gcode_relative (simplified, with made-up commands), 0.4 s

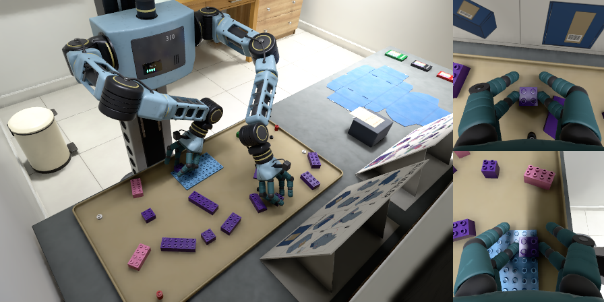R 365 -119 39, 2 -63 -78, -100 -2 0, 55, tips 19 -37 132, 19 35 131, -19 23 130, -19 -22 130. L 670 67 40, 63 6 -78, 9 -100 0, 30, tips 19 24 130, 19 -22 130, -19 -23 130, -19 23 130. Base. Camera 987 -468 805, -53 48 -70, 64 77 4

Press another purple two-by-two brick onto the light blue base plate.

T1 G91 G1 X-0.2 Y0.0 Z0.9 A0.0 B0.0 C0.0 S67.5
T1 M100 (middle) 0.0 13.6 1.3
T1 M100 (ring) 0.0 -14.5 1.1
T2 G91 G1 X0.0 Y0.0 Z0.0 A0.0 B0.0 C0.0 S20.7
T2 M100 (thumb) 0.0 -4.5 -0.5
T2 M100 (index) 0.0 4.9 -1.1
T2 M100 (middle) 0.0 3.4 -0.8
T2 M100 (ring) 0.0 -3.3 -0.8
